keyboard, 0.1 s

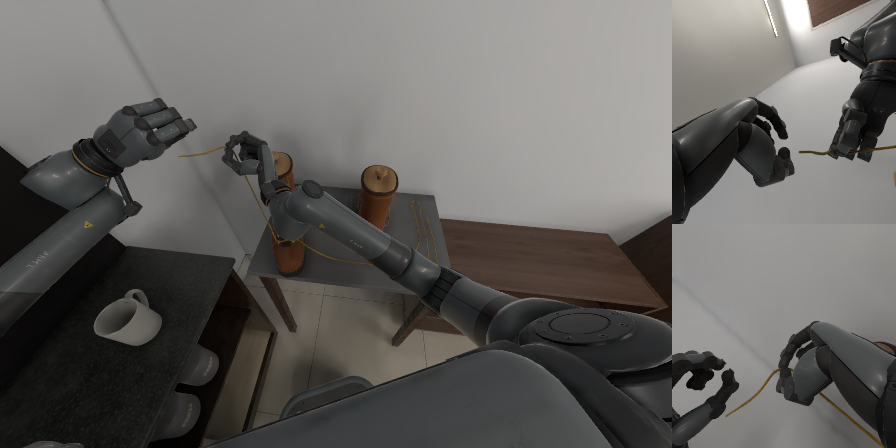R -240 268 447, -95 -20 24, 29 -28 91, 0, tips 17 40 108, 24 51 109, 6 45 65, -13 42 58. L -273 199 413, 56 6 83, -66 64 40, 4, tips 18 -32 107, 25 -61 109, 6 -44 75, -13 -40 66. Base. Camera 632, 0 76 65, 100 0 0

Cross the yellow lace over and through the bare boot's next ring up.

R> a1 r1 w2 i3 q2 l1 L> d2 f12 w1 k2 q1 j2 x1
